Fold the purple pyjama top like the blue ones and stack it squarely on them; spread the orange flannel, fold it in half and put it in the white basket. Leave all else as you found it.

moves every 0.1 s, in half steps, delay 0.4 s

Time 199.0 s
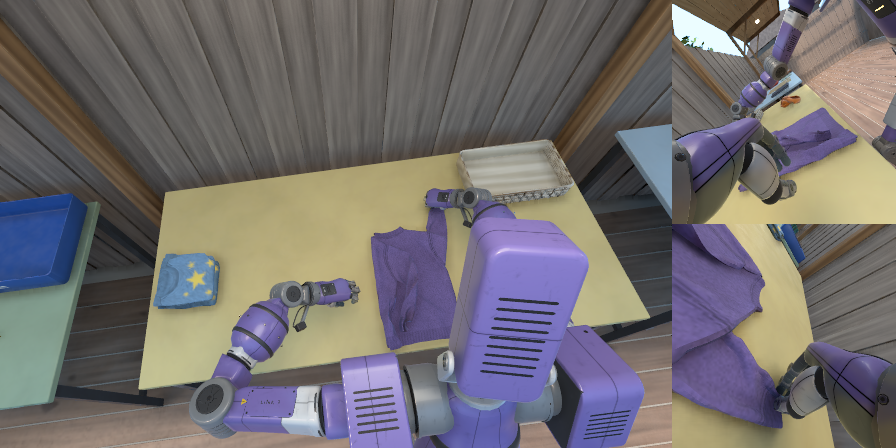C560 R574785428508591540404496527000t515538625i521554625m504551626r488551622e612726336 L492759330525597507407526473021t515471624i521435625m504435625r487435622e427702259

Rt502522492i498488495m501492496
hold
hold
hold
R503490500
R506480497499502501500
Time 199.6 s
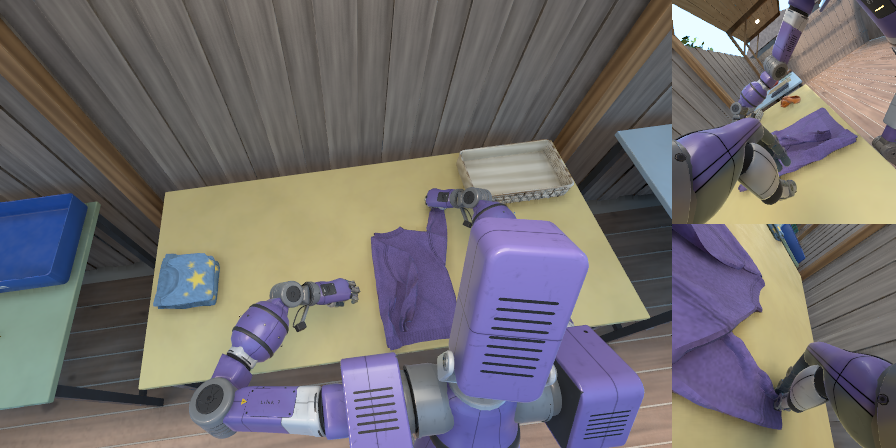C560 R574785428508591540404496527000t515539626i521552626m503549626r488547622e612726336 L492759330525597507407526473021t515471624i521435625m504435625r487435622e427702259

R507474496499504501500
R507476496t502521492i499487495
R507476499500502500500
R511476497497504500500t502522491i499486495
R521476491494510503500t502523491e537494495
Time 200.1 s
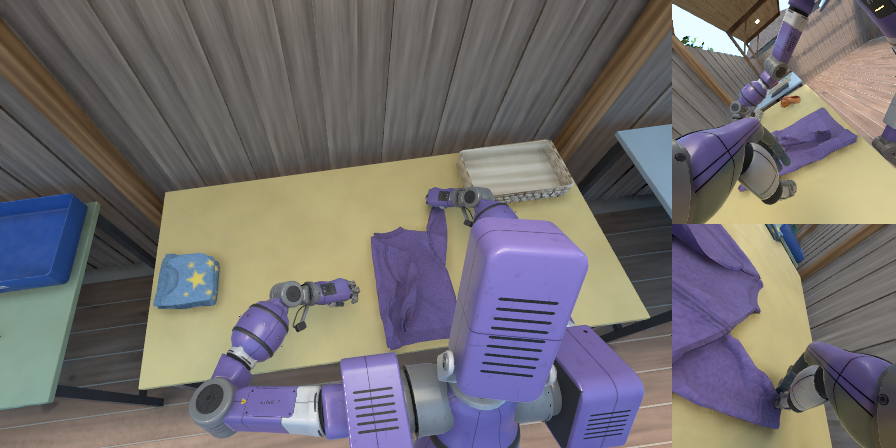C560 R575783428508591540404496528000t515540626i521553626m503549626r488547622e613726335 L492759330525597507407526473021t515471624i521435625m504435625r487435622e427702259

R538478485493516504500i498486494m502492496
R546478481491518505500t502525490i498485494
R546478481491518505500t503527488i497484493m502491495
R544478482491518505500t503529487i497483492
R546478484491518505500i497482492
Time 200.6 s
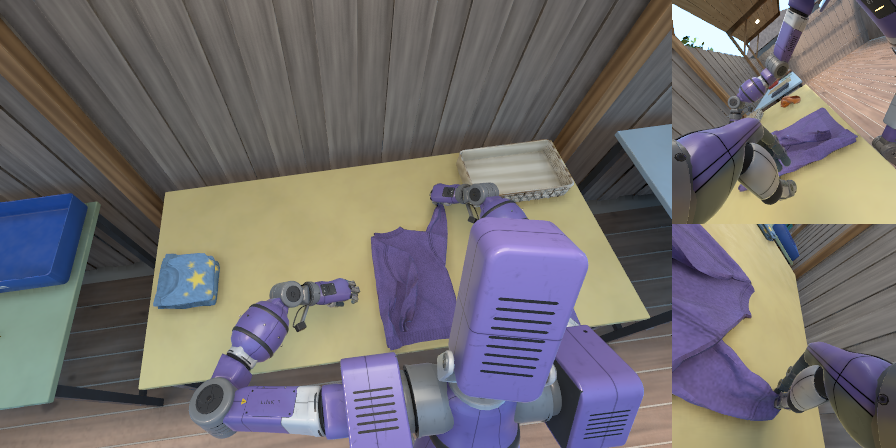C560 R578777427509592537405496532000t515541626i522552626m503549626r488547622e620725334 L492759330525597507407526473021t515471624i521435625m504435625r487435622e427702259

R547480483491518505500t504530487
R546480481493518504500t503530486m500489494
R544488477494522506500t504531486i499480492
R549498473493526507500t504531485i499480491
R552502470493528507500t504532485i499479491
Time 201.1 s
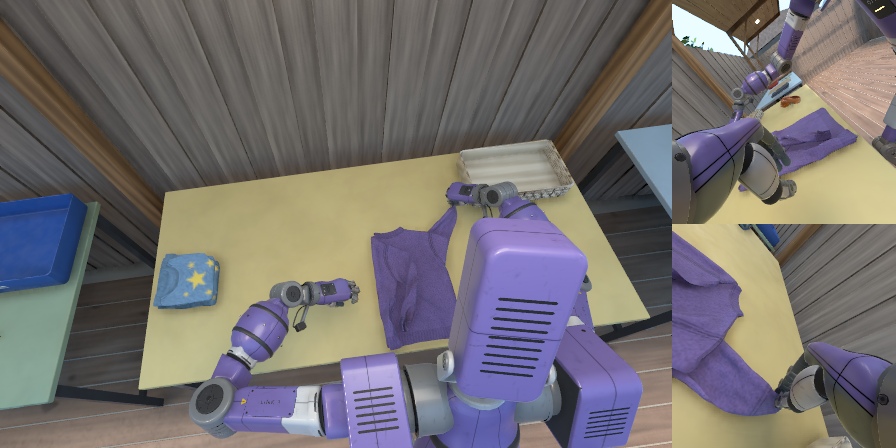C560 R590771421510595529413495548000t515541625i522553626m505549627r488547622e633725329 L492759330525597507407526473021t515471624i521435625m504435625r487435622e427702259

R549502470494528506500t504533484
R547502468494528506500m500488494
R547504468494528506500t504536481i496478489m501487492
R549504470494528506500
R547504471494528506500m498487492
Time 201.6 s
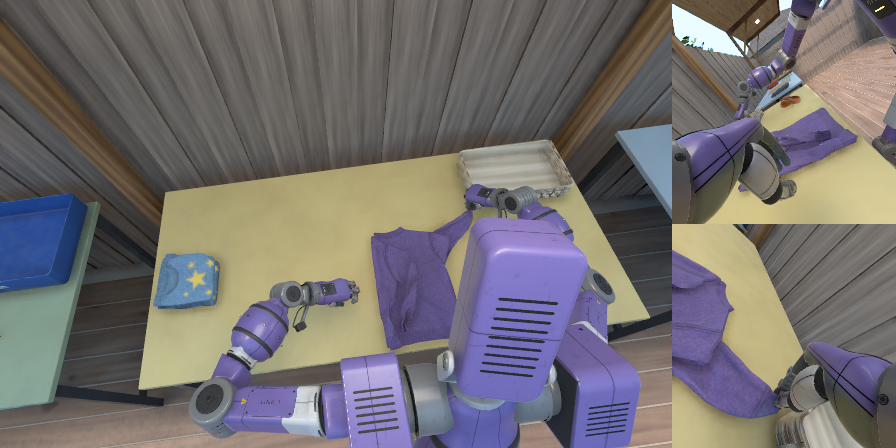C560 R603768414510597520426494566000t515542625i522552626m505549627r488547622e644724321 L492759330525597507407526473021t515471624i521435625m504435625r487435622e427702259

R543508473493528507500
R540514475493526507500m502490494
R537516475493526507500
R534516475493524507500
R534516475493524507500
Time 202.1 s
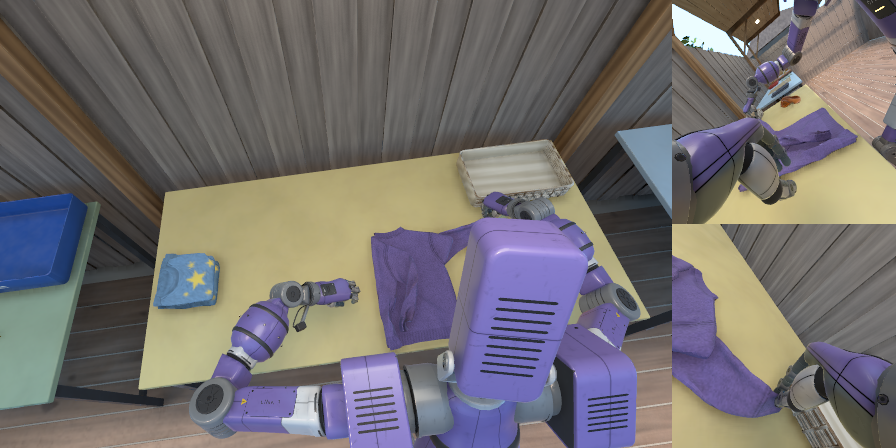C560 R617769405509599512448494585000t515543625i522553626m504547626r488547622e655724310 L492759330525597507407526473021t515471624i521435625m504435625r487435622e427702259

R536516477493524507500e519490476
R536516477494526508500e519488476
R536518477494526508500
R529518478496522504500
R519516482497518500500
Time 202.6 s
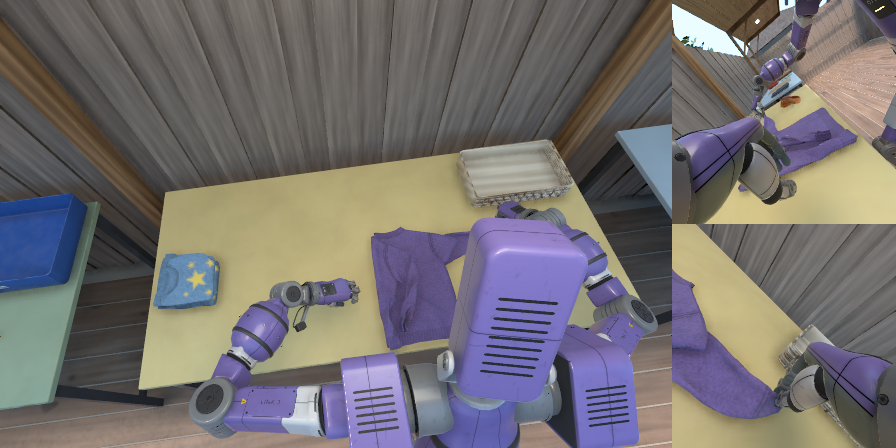C560 R626773398504600505468497595000t515543625i522553626m504547626r488547622e659723304 L492759330525597507407526473021t515471624i521435625m504435625r487435622e427702259

R514518483500518500500
R516518485500518500500
R514518483500516500500
R514516483500516500500
R516516485500518500500
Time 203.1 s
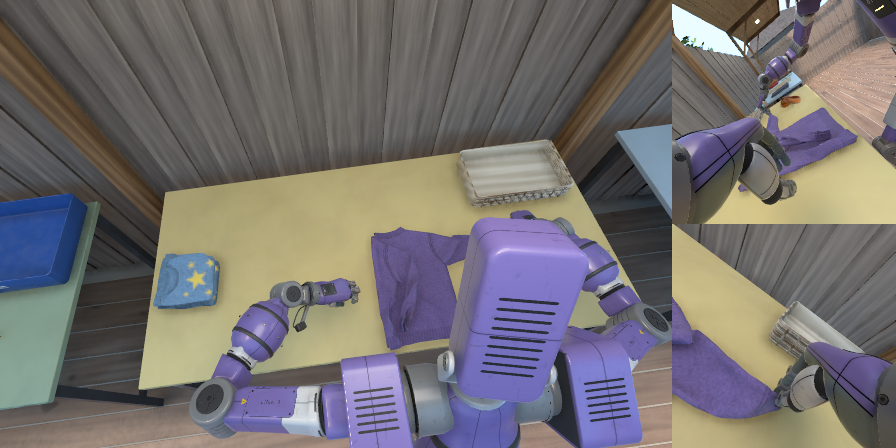C560 R633778392500600500489500599000t515543625i522553626m503547626r488547622e663721298 L492759330525597507407526473021t515471624i521435625m504435625r487435622e427702259

R514516486500518500500
R507512490
hold
hold
hold
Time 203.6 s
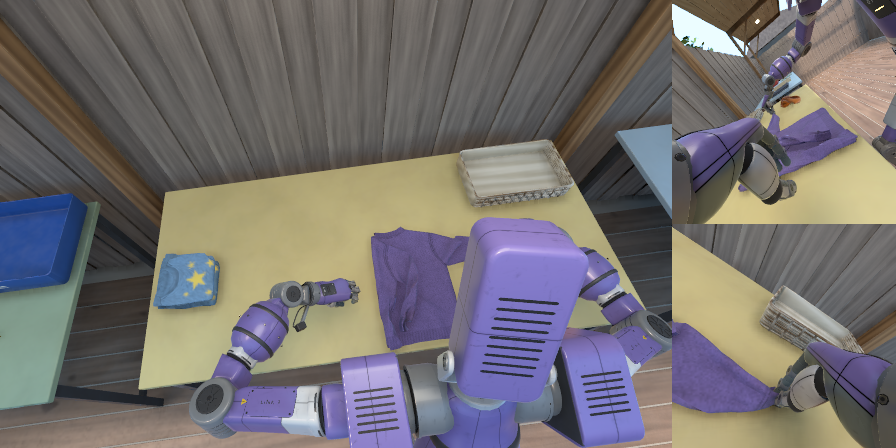C560 R638782388500600501505499600000t515543625i522553626m503547626r488547622e665722294 L492759330525597507407526473021t515471624i521435625m504435625r487435622e427702259

L541502494499504504500t500501500i500499500m500499500r500499500
L579506487498506510500
L595506486498506510500
L598504486498506510500
L599504485498506510500
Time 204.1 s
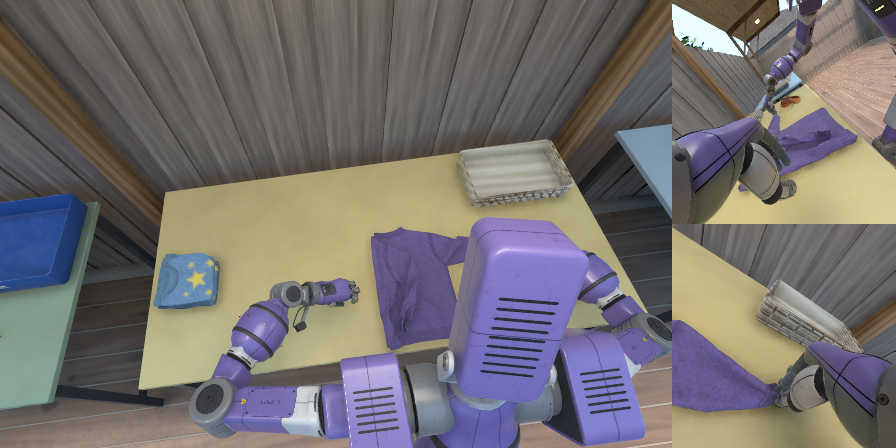C560 R638784387500600501509499600000t515543625i522553626m503547626r488547622e665723293 L493759330525597507407525473021t515471624i521435625m504435625r487435622e427702259

L599504485500506508500
L598506484498508507500
L596506485497508508500
L596504485498506510500
L598504486498506510500
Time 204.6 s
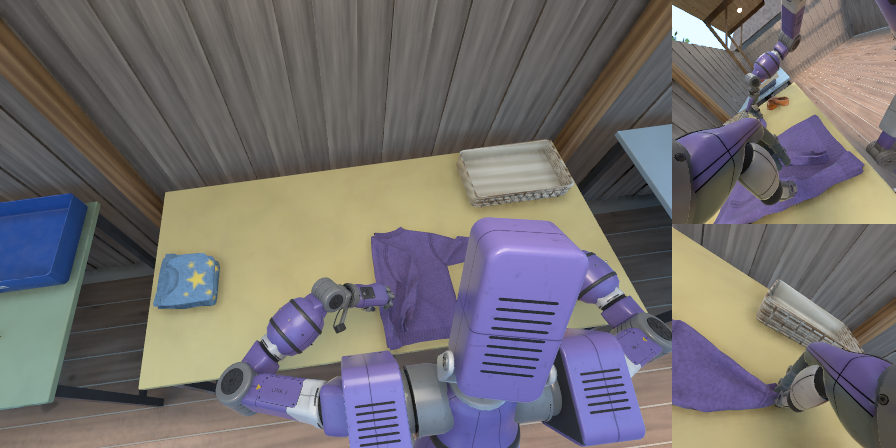C560 R638784387500600501509499600000t515543625i522553626m503547626r488547622e665723293 L518761326516599504404516478023t515472624i521434625m504434625r487434622e433719269

L595506486498506510500
L596506485498506510500
L594504485500506508500
L592508483498506507500
L575522486498504507500
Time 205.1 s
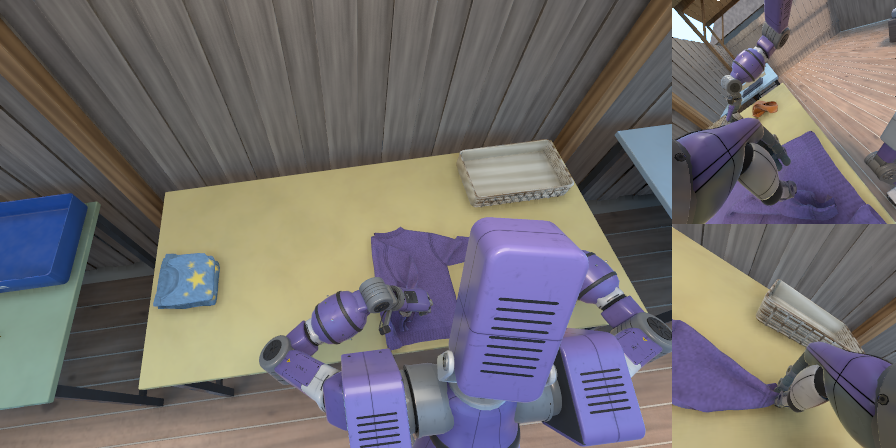C560 R638784387500600501509499600000t515543625i522553626m503547626r488547622e665723293 L544762322507600501402507484023t515472624i521434625m504434625r487434622e451738287

L558534488498502507500
L550540488500502506500
L550542488500500506500
L548542490500500506500
L547542488
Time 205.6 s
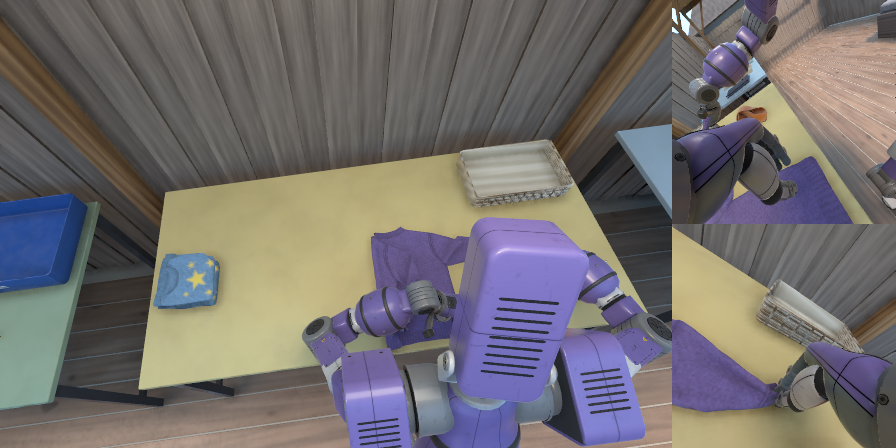C560 R638784387500600500509500600000t515543625i522553626m503547626r488547622e665723293 L567766317498600499401498489023t515472624i521434625m504434625r487434622e476747301

L528534492500500503500
L511528497
L501524501
L499524501
L500524500
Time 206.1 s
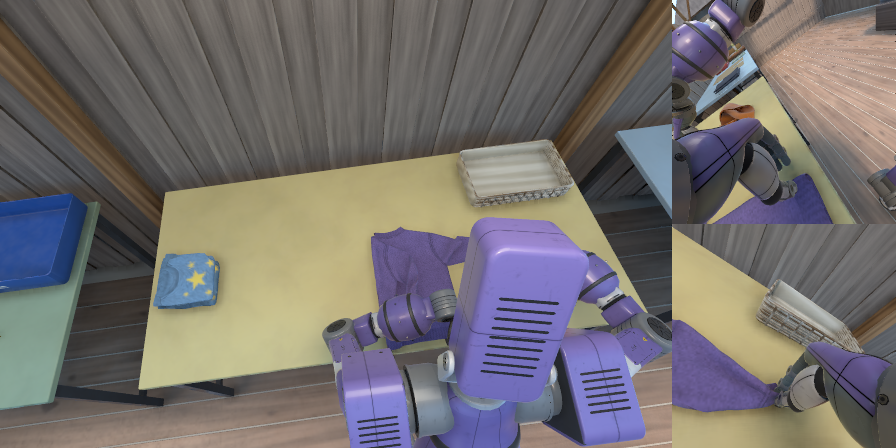C560 R638784387500600501509499600000t515543625i522553626m503547626r488547622e665723293 L580778314493600499401493489023t515472624i521434625m504434625r487434622e489751301

L500524500
L500514500
hold
hold
hold
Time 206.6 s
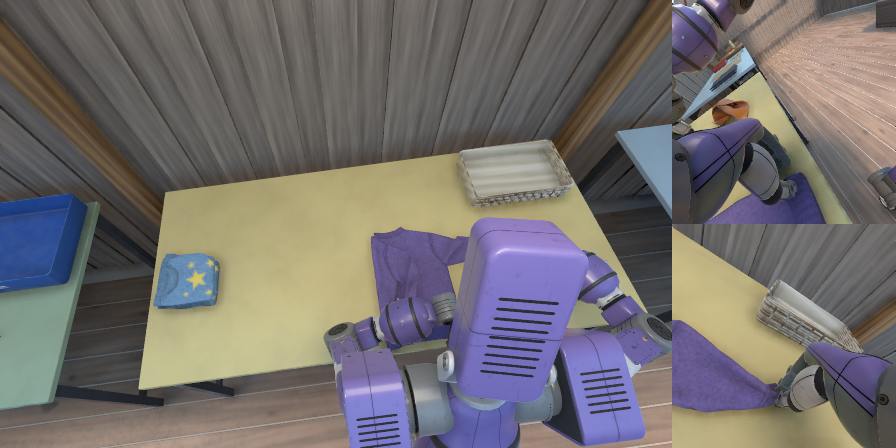C560 R638784387500600501509499600000t515543625i522553626m503547626r488547622e665723293 L580784314493600499401493489023t515472624i521434625m504434625r487434622e490753299

Lt500498500i500503500m500502500r500503500
Lt500495500i500505500m500504500r500505500
Lm500504500
Lt500496500i500505500m500504500r500505500
Lt500496500i500505500m500504500r500505500
Li500505500m500504500r500505500
Lt500496500i500505500m500504500r500505500
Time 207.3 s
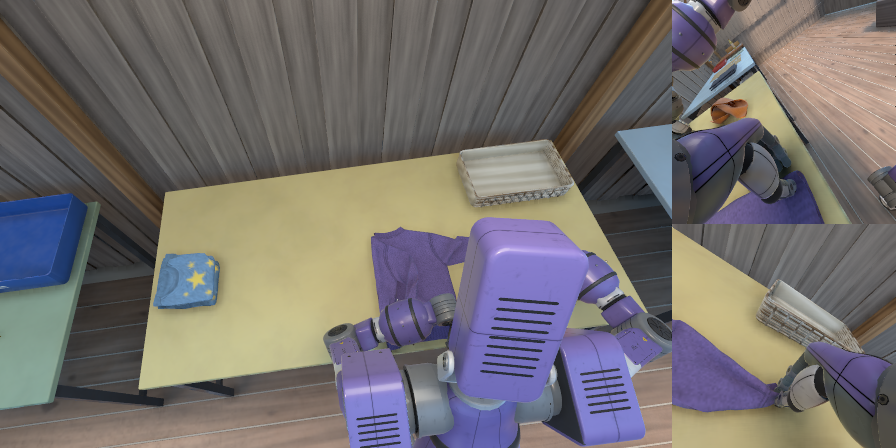C560 R638784387500600501509499600000t515543625i522553626m503547626r488547622e665723293 L580785314493600499401493489017t515469624i521438625m504437625r487437622e490753298

Lt500496500i500505500m500504500r500505500
Lt500496500i500505500m500504500r501505500
Lt500496500i500506499m500505500r501506500
Lt500496500i500506499m500505500r500506500
Lt500495500m500505500
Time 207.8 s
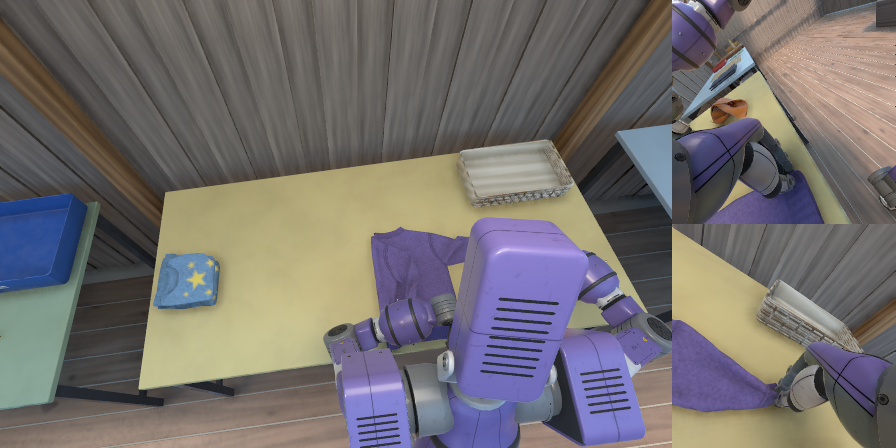C560 R638784387500600501509499600000t515543625i522553626m503547626r488547622e665723293 L580785314493600499401493489005t515464624i521445626m504442625r487444622e490753298

Lt500493500i500505499m500505500
Lt500491499m500506500
Lt501489497i499506498m500503499
Lt502477490i498513494m501506496
Lt504466483i497520490m501509494
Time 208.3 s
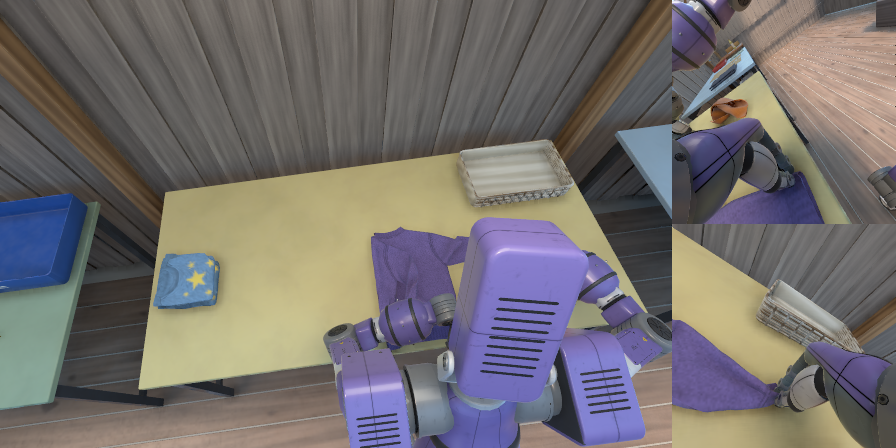C560 R638784387500600501509499600000t515543625i522553626m503547626r488547622e665723293 L580785314493600499401493489000t515462626i521449626m504448626r487452622e490753298

Lt505465481i497522489m501510494
Lt505468483m501509495
hold
hold
Lt504470483
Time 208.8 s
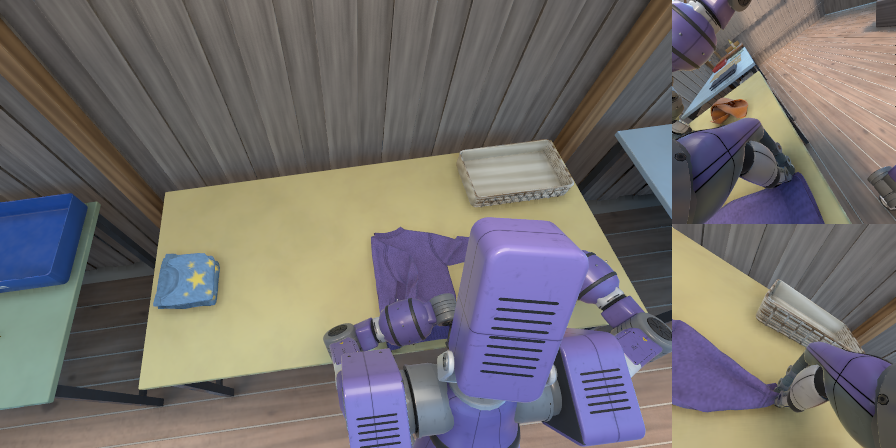C560 R638784387500600501509499600000t515543625i522553626m503547626r488547622e665723293 L580785314493600499401493489000t513454624i522451625m504452625r487453622e490753298

hold
L499498499500500497500
L496490499
L494484500501500496500
L494482500501500496500
L496486499500500497500
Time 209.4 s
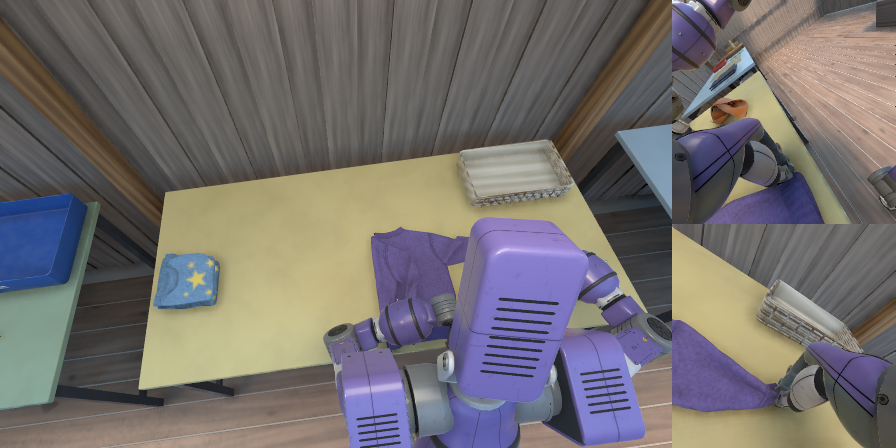C560 R638784387500600501509499600000t515543625i522553626m503547626r488547622e665723293 L580785314493600499401493489000t515454624i522449626m507452625r487453622e490753298

hold
hold
hold
hold
Lt500496498i499505498m497499499r500497500
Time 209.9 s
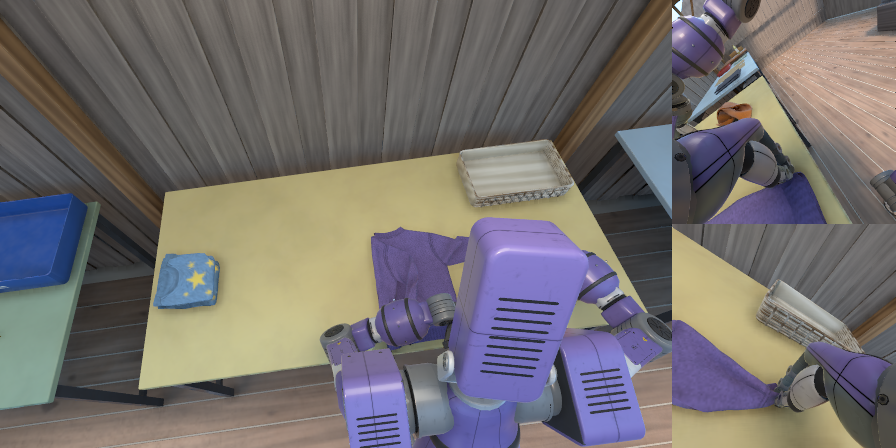C560 R638784387500600501509499600000t515543625i522553626m503547626r488547622e665723293 L579782314496600499401496489000t515454624i522449626m507452625r487453622e487753298

Li499504498
Lt501493497i499506497m497500499
Lt503479490i498515493m500505497
Lt503478489m500506497
Lt502486494i497511496m500503499
Lt500497498i496503499m499501500
Lt500505501i497498501m500499501
Lt500505501
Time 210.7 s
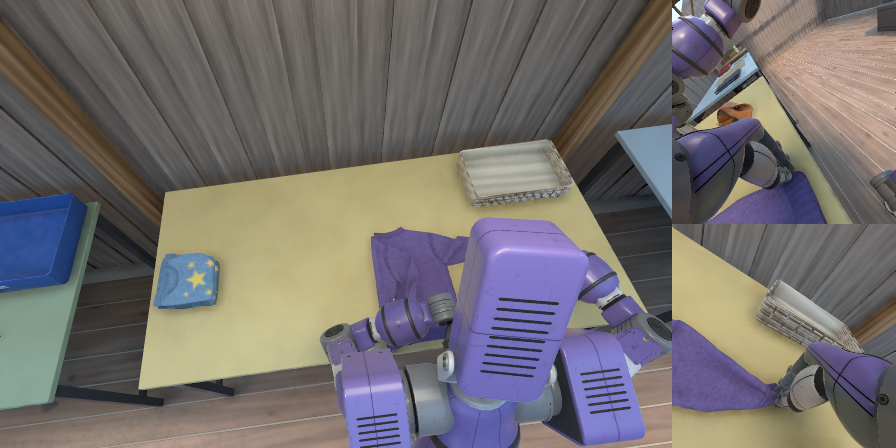C560 R638784387500600501509499600000t515543625i522553626m503547626r488547622e665723293 L579782314496600499401496489000t514453623i523449626m504451624r487450622e487753298

Lt500503500i500501500
Lm500499500
Lt500502500i501501500m499499500
L500500500500500497500t500506501i501497501m499496501r500496500
L499500501t499516502i501487502m499489502r500492500
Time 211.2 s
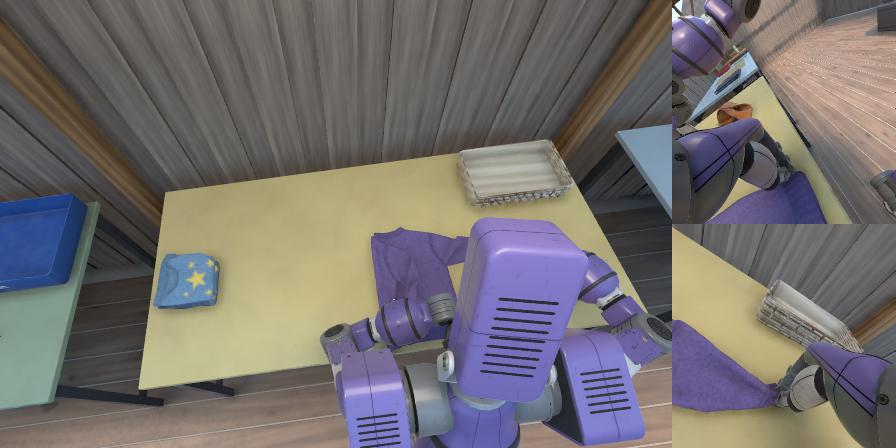C560 R638784387500600501509499600000t515543625i522553626m503547626r488547622e665723293 L579782314496600499401496489000t513453622i522449626m503450625r487450622e487753298

Lt499525502i502480502m498480503r500481501
L499502501500500497500t500523501i500480500m500483500r501485500
Lt501514500m501487499r501491499
L497500500500500497500t501505500i498494498r500494499
hold
L497502500t501499501m501500500
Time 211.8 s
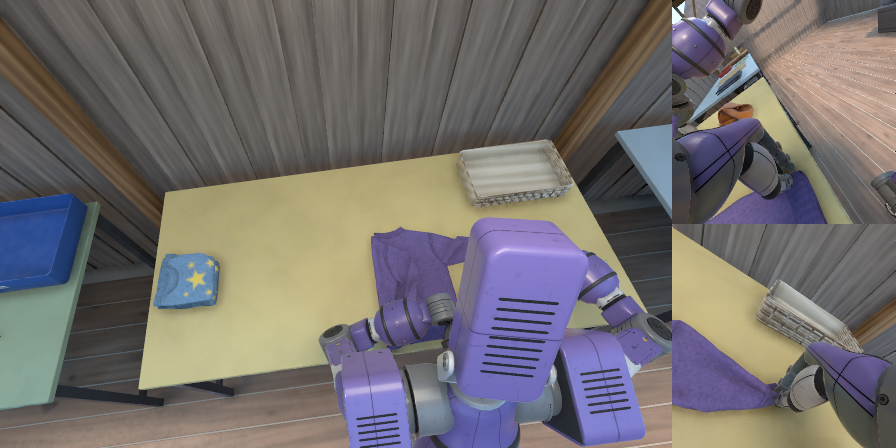C560 R638784387500600501509499600000t515543625i522553626m503547626r488547622e665723293 L579782314497600499401497489011t513466623i524440628m502440627r487441622e487753297

L499502499500500497500i499500500
L499502499
L497500500500500497500
Lt501499500i499501499
L499500501501500499500
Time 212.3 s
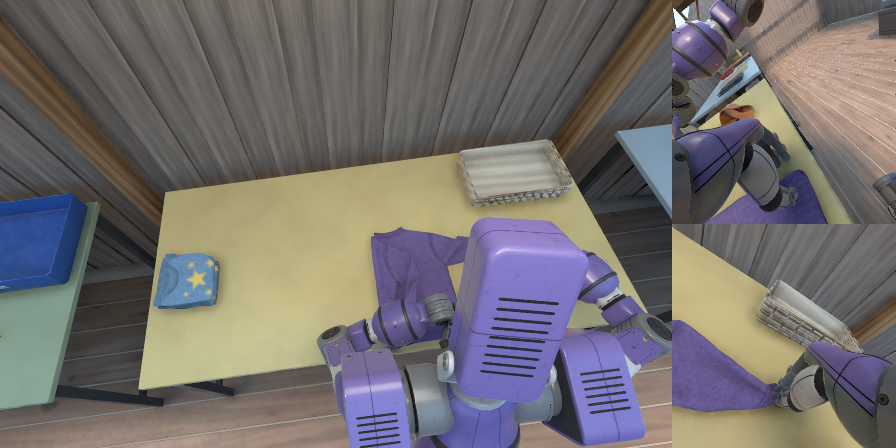C560 R638784387500600501509499600000t515543625i522553626m503547626r488547622e665723293 L578782315499600499401499489037t514479624i522428626m503427626r487428621e485753297

hold
hold
L500506500
L500510500
L500512500
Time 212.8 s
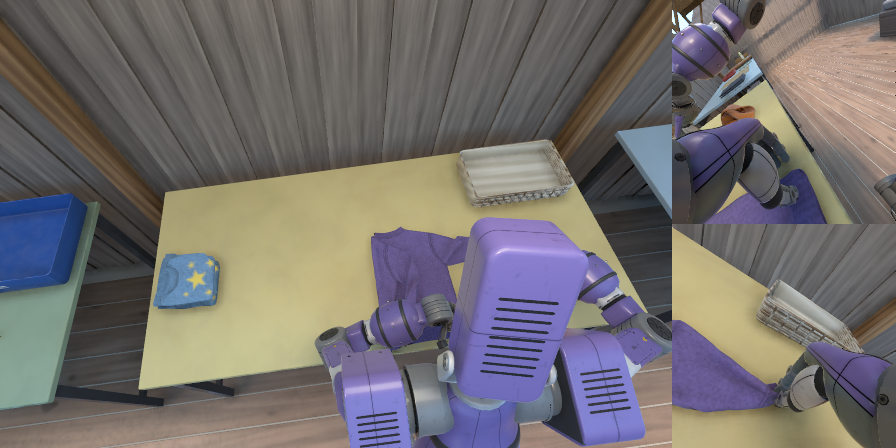C560 R638784387500600501509499600000t515543625i522553626m503547626r488547622e665723293 L578782315502600500401502489035t515478624i521429625m504428626r487428621e484753296

L500512500
L500512500
L500512500
hold
hold
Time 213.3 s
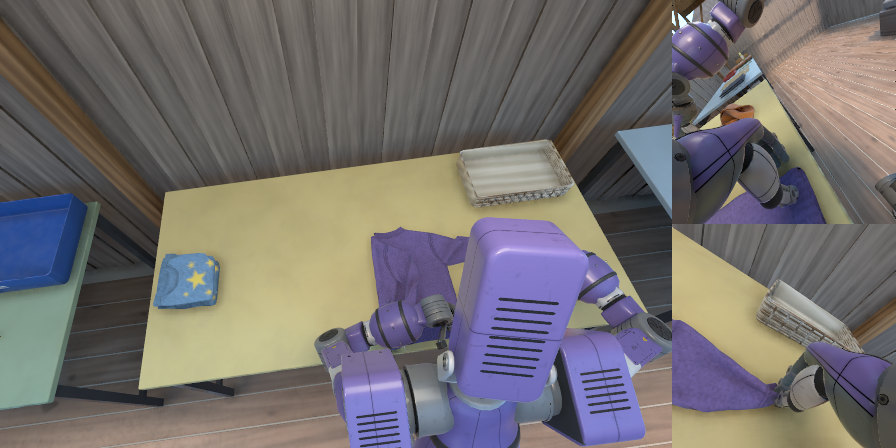C560 R638784387500600501509499600000t515543625i522553626m503547626r488547622e665723293 L578784315502600500401502489035t515478624i521429625m504428626r487428621e484753295

Lt500498500i500502500m500504499r500503500
Lt500496500i500504500m500506499r500505500
hold
Lt500496500i500504500m500505500r500505500
Lt500496500i500504500m500504500r500505500
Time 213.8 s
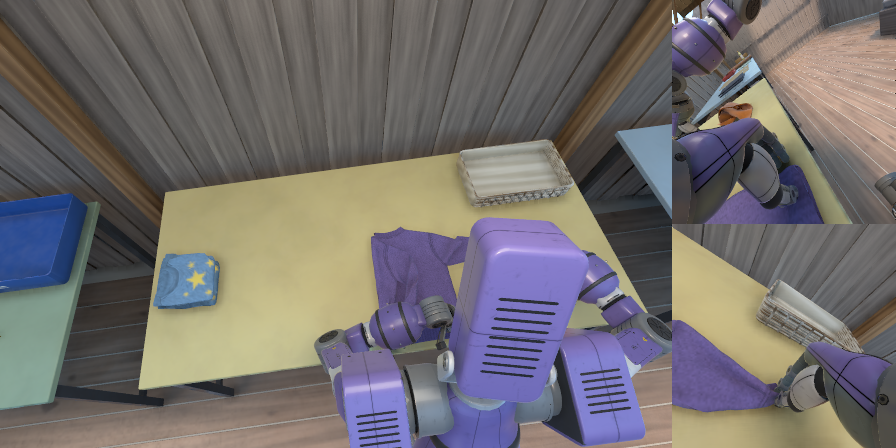C560 R638784387500600501509499600000t515543625i522553626m503547626r488547622e665723293 L578786315502600500401502489035t515478624i521429625m504428626r487428621e483754294

Li500504500m500504500r500505500
Lt501496500i500504500m500505500r500505500
Lt501495500i500504500m500504500r500505500
Li500504500m500505500r500505500
Lt500495500i500504500m500505500r500505500
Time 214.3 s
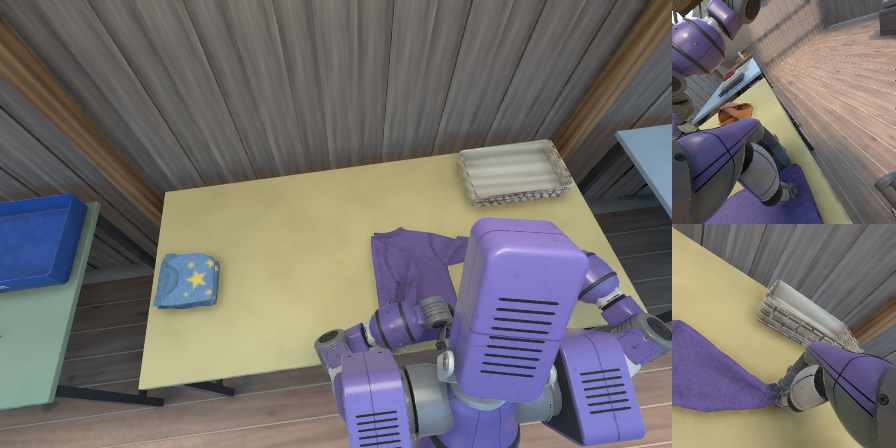C560 R638784387500600501509499600000t515543625i522553626m503547626r488547622e665723293 L578786315502600500401502489024t514474624i521435625m504436625r487436621e483754294

Lt500495500i500504500m500505500r500505500
Lt500495500i500505500m500505500r500505500
Lt500494500i500505500m500505500r500505500
L500504500t500494500i500505500m500505500r500505500
Lt500494500i500505500m500505500r500505500
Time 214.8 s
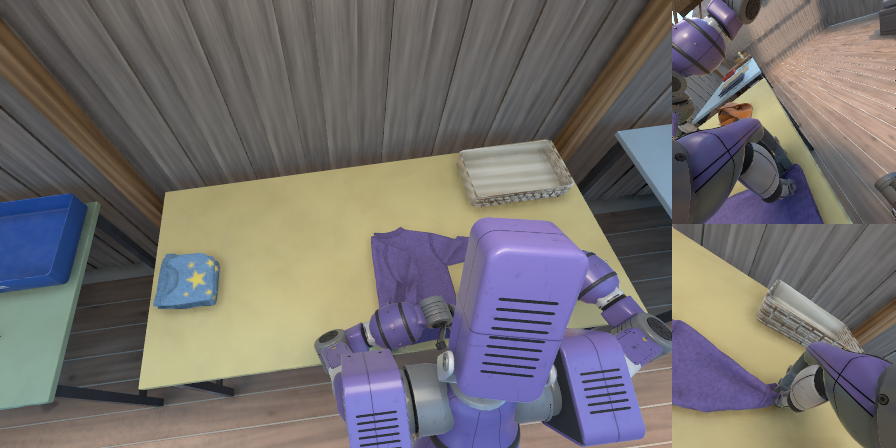C560 R638784387500600501509499600000t515543625i522553626m503547626r488547622e665723293 L578786315502600500401502489013t515469625i521440625m504443625r487443622e483754294

Lt501493500i500505500m500505500r500505500
Lt501495499i500506499
Lt501494499i500504499m501502499
Lt502481494i499510497m501507497
Lt504468487i498516493m501510495
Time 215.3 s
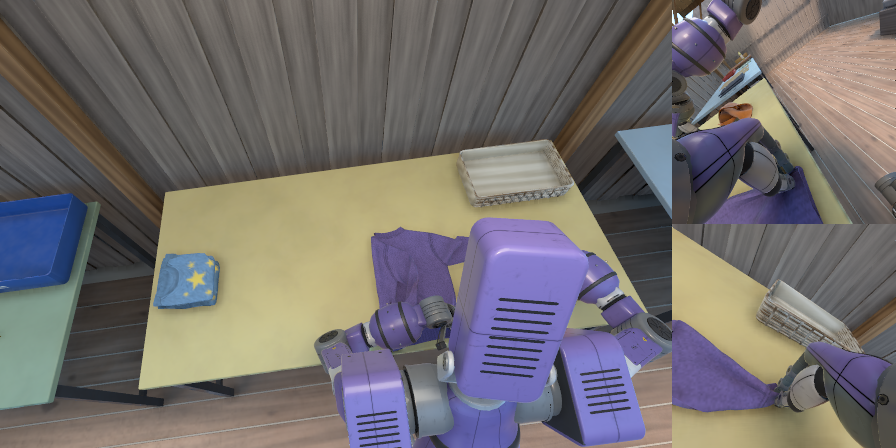C560 R638784386500600501509499600000t515543625i522553626m503547626r488547622e665723293 L578786315502600500401502489002t514465625i521447626m504450626r487451622e483754294

Lt505460481i498521490m501513493
hold
Lt504460480
Li497521490
hold
R500496500 L499504499
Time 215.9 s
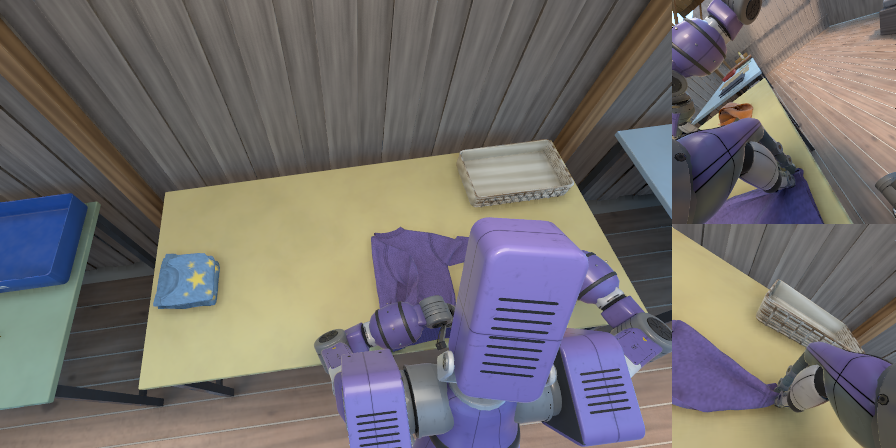C560 R638784387500600501509499600000t515543625i522553626m503547626r488547622e665723293 L578785315502600500401502489000t515463626i523450626m504451627r487453622e483754294

R490480496500498500500 L499498499499500499500
R480462494503494500500 L499494499499500496500
R473452492503492500500 L496488499500500494500
R475452491503492500500 L496486499501500496500
R473452492503492500500 L497486500501500496500
R475452491503492500500 L497486500500500494500
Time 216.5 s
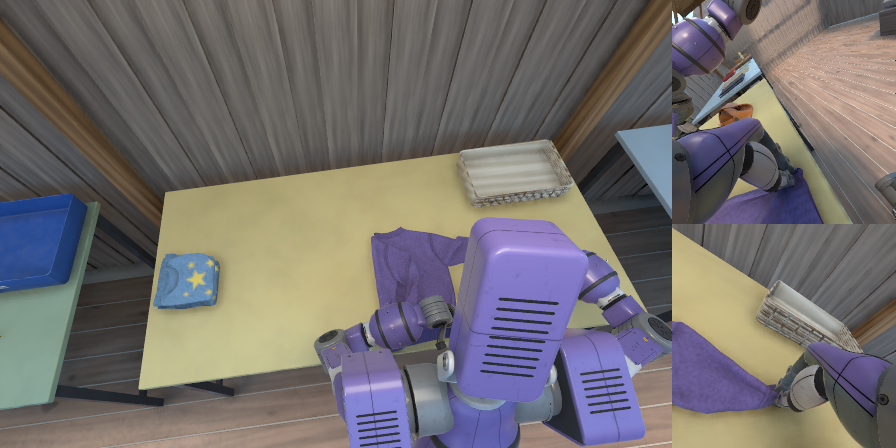C560 R638782386500600501509499600000t515543625i522553626m503547626r488547622e665722293 L578785315502600500401502489000t515463626i521450626m506450627r487453622e483754294

R475452494504492501500 L497486500500500494500
R473452492503492500500 L497486500
R468450492503488500500 L494490500500500497500
R461450491504484501500 L493494498500500494500
R459450489504484501500 L493496498500500494500
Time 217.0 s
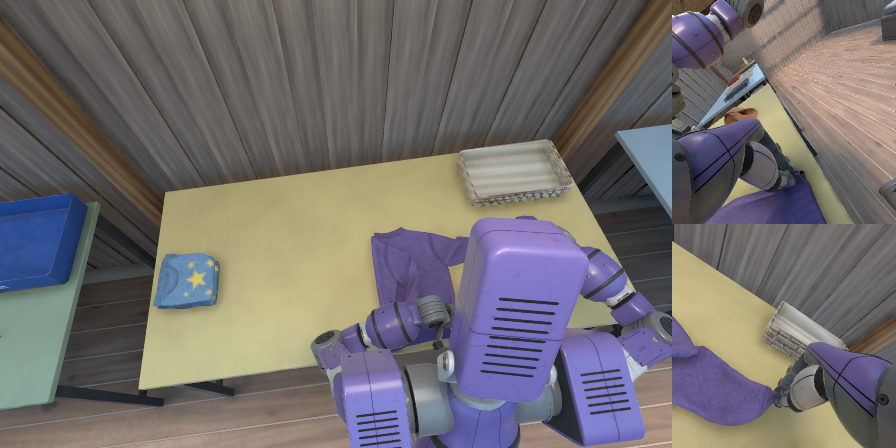C560 R631769384500600504501496600000t515543625i522553626m503547626r488547622e668717292 L577782314507600500401507489000t515463626i521450626m506450627r487453622e481753294

R459450489504484501500 L493496498501500496500
R458450491504484501500 L492496500501500496500
R458450491504482501500 L492496500500500494500
R456450489504482501500 L492496497
R458452491504484501500 L492496497499500496500
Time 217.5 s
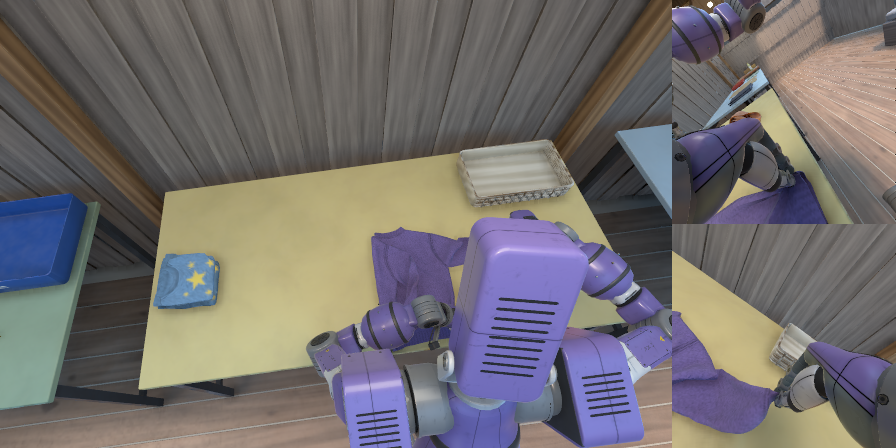C560 R621756382499600508490492599000t515543625i522553626m503547626r488547622e669713293 L576779314511599501401511489000t515462626i521449626m506450627r487453622e478753292

R458452491504484501500e495492518 L493496498500500494500
R458450491504484501500e495490521 L492498500501500496500
R459450489504484501500e491498522 L492498500501500496500
R456450489504482501500 L493496498500500494500
R458450491504482501500 L493496498
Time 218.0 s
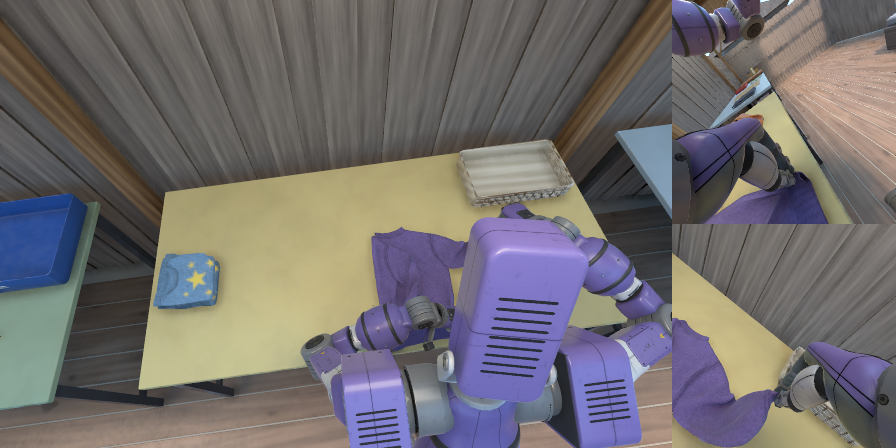C560 R610742380496599512475488596000t515543625i522553626m503547626r488547622e668712297 L574778314515599501402515489000t515462626i521449626m506451627r487453622e474752291

R458454491504484501500 L492496500501500496500
R449468491501484501500 L492498500501500496500
R441484490500484500500 L492500497499500496500
R438492490500486500500 L493502498499500496500
R438492490500486500500 L492502500500500497500
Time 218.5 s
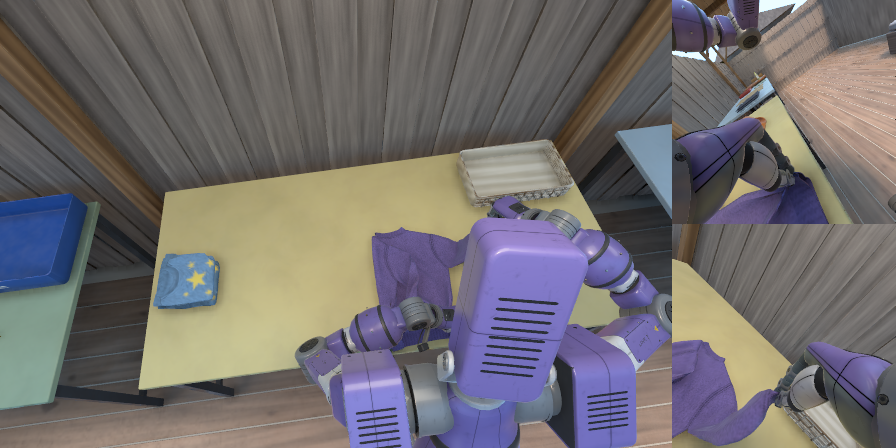C560 R598728377493599515460483590000t515543625i522553626m503547626r488547622e666711303 L572777314519598502403519489000t515461625i521449626m506451626r487453622e471752289

R439492489499486499500 L493500498500500497500
R438492487499484499500 L493500498501500496500
R437492489499484501500 L490502498
R437494489499486501500 L490500498500500497500
R438494487499486499500 L493500498500500497500
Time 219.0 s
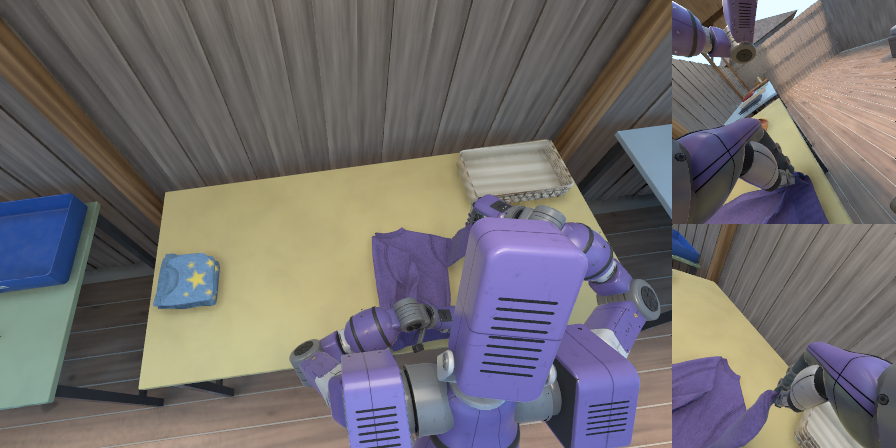C560 R581723374491599515447483583000t515543625i522553626m503547626r488547622e655715316 L570777313523597502403523489000t515461625i521449626m506451626r487453622e467751286

R439492489499486499500 L493502498500500497500
R438492490500486500500 L493502498501500496500
R438492490500486500500 L492500500501500496500
R437492489500484500500 L492500500500500497500
R437492489499484499500 L493500498499500496500
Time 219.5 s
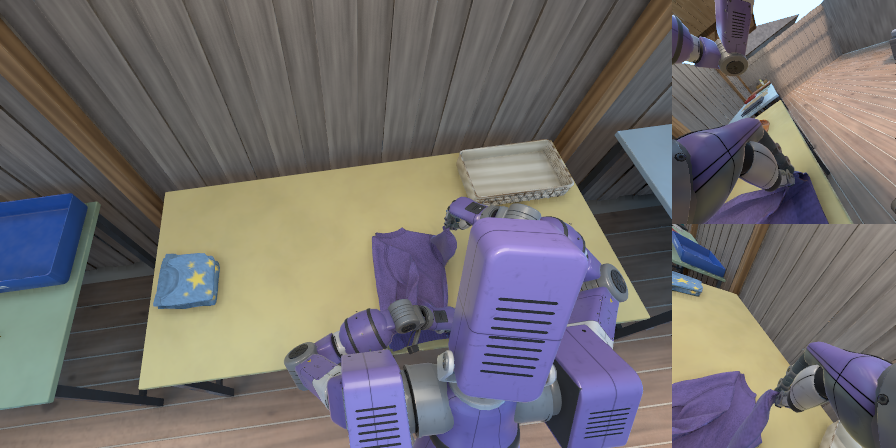C560 R566721371490599512437484576000t515543625i522553626m503547626r488547622e646717325 L568777313526597503404526489000t515461625i521449626m506451626r487453622e464750285

R439492489499486499500 L493502498499500496500
R439494489500486500500 L490502498500500497500
R439510489500488500500 L490504498501500496500
R442526489499490499500 L490506498
R446536490497492497500 L492510500501500496500
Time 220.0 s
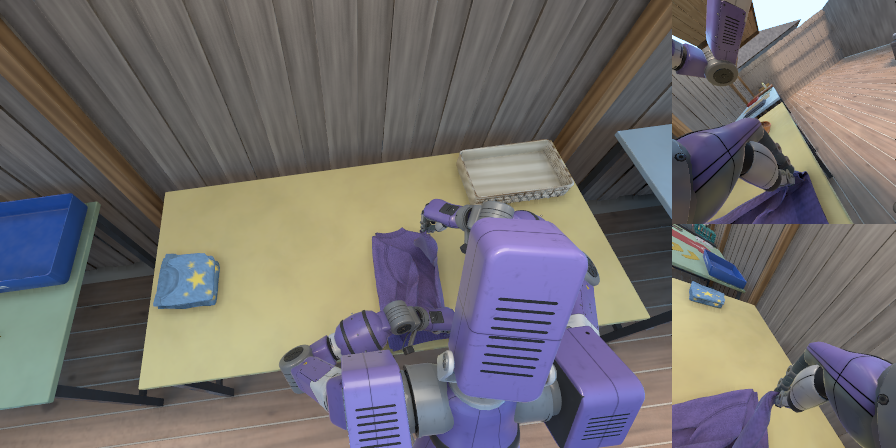C560 R549719369490599510427486566000t515543625i522553626m503547626r488547622e632717333 L566777313529596503405529489000t515461625i521449626m506451626r487453622e461748283

R448536489497492497500 L493508498500500494500
R446536490499492499500 L492508497500500494500t505469483
R446536490499492499500 L490508498
R445536489497494497500 L490508498501500496500i497521490
R445536489499494496500 L490510498500500494500
